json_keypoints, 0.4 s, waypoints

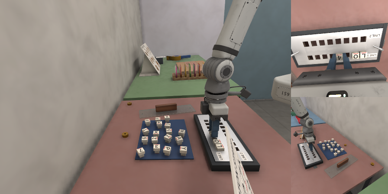R 530 -27 41, 0 0 -100, 41 91 0, 20. Base. Camera 894 394 397, -27 -89 -37, -94 32 -9
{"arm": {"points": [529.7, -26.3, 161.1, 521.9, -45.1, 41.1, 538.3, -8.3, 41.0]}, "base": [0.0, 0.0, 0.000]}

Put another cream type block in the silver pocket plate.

{"arm": {"points": [529.7, -26.1, 160.8, 518.6, -51.6, 40.9, 541.6, -1.3, 40.8]}, "base": [-0.1, 0.0, -0.001]}
